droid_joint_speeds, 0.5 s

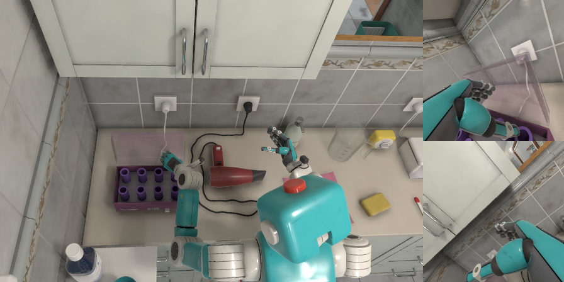R joints 38 -13 -22 141 2 -87 102, 327 25 469, 42 90 13, 91 -42 -9, 63, tips 10 -8 81, 14 69 82, 3 70 83, -8 70 80, -19 69 68. L joints 18 23 -3 100 -10 -62 66, 433 272 188, 54 -4 -84, -57 -75 -32, 56, tips 10 2 82, 14 -64 83, 3 -64 82, -8 -64 80, -18 -64 70. Torso joints 508. Camera -184 269 1232, 55 -10 -83, -6 -99 8

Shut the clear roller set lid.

[0.00, 0.00, 0.00, 0.00, 0.00, 0.00, 0.00, 0.00, 0.000, 0.000, 0.000, 0.000, 0.000, 0.000, 0.000, 0.000, 0.000, 0.000, 0.000, 0.000, 0.000, 0.000, 0.000, 0.18, 0.29, -0.19, -0.05, 0.28, 0.23, -0.47, 0.10, 0.000, 0.000, 0.000, 0.000, 0.000, 0.000, 0.000, 0.000, 0.000, 0.000, 0.000, 0.000, 0.000, 0.000, 0.000, 0.000]
